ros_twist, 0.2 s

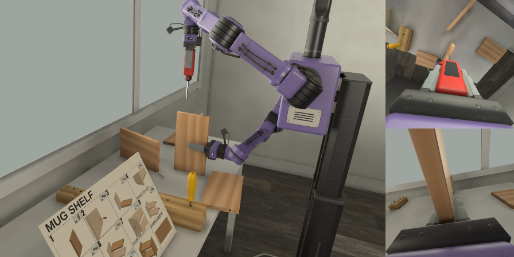R 479 12 902, 100 -3 1, -3 -100 1, 22. L 525 16 1258, 0 0 -100, 27 -96 0, 46. Base. Camera 104 1284 1458, 27 -90 -34, -95 -31 7

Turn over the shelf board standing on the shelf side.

right_twist: {linear: {x: 0.004, y: -0.002, z: 0.012}, angular: {x: -0.02, y: 0.00, z: -0.01}}
right_gripper: {position: 0.000}
left_twist: {linear: {x: 0.000, y: 0.000, z: 0.000}, angular: {x: 0.00, y: 0.00, z: 0.00}}
left_gripper: {position: 0.036}
cmd_vel: {linear: {x: 0.000, y: 0.000}, angular: {z: 0.00}}
